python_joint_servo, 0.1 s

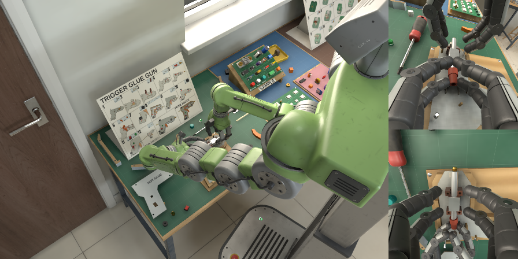R joints -14 -25 61 58 40 -114 -113, 440 -98 811, 1 4 -100, -97 26 0, 31, tips 18 -24 147, 18 23 147, -18 23 146, -18 -23 146. L joints -1 39 2 14 96 -112 10, 465 -26 800, -34 -85 -40, -94 27 22, 0, tips 18 6 146, 18 -7 146, -18 -12 146, -18 13 147. Torso joints 758. Base. Camera 14 621 2009, 35 -46 -81, -80 -60 0
right.servo_j([-0.243, -0.434, 1.067, 1.012, 0.692, -1.982, -1.981])
right.gripper.move(0.031)
right.move_thumb(0.018, -0.024, 0.147)
right.move_index(0.018, 0.023, 0.147)
right.move_middle(-0.018, 0.023, 0.146)
right.move_ring(-0.018, -0.023, 0.146)
left.servo_j([-0.021, 0.681, 0.027, 0.238, 1.670, -1.956, 0.172])
left.gripper.move(0.000)
left.move_thumb(0.018, 0.006, 0.146)
left.move_index(0.018, -0.007, 0.146)
left.move_middle(-0.018, -0.012, 0.146)
left.move_ring(-0.018, 0.013, 0.147)
torso.move(0.758)
base.move(0.000, 0.000, 0.000)

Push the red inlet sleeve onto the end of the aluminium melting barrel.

right.servo_j([-0.243, -0.435, 1.069, 1.013, 0.695, -1.986, -1.979])
right.move_middle(-0.018, 0.022, 0.146)
left.servo_j([-0.027, 0.641, 0.044, 0.288, 1.684, -1.971, 0.205])
left.move_thumb(0.018, 0.003, 0.145)
left.move_index(0.018, -0.004, 0.145)
left.move_middle(-0.018, -0.008, 0.145)
left.move_ring(-0.018, 0.007, 0.145)
